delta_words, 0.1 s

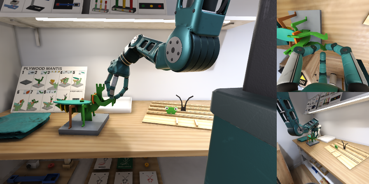R -112 155 577, -28 96 -4, 81 21 -55, 19, tips 0 -18 152, 16 9 152, -15 9 152. Base. Camera 1073, 0 24 97, 100 0 0

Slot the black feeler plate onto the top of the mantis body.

R right 4 up 25 away 2 open 5t500496500i503502500m497502500 B500500500
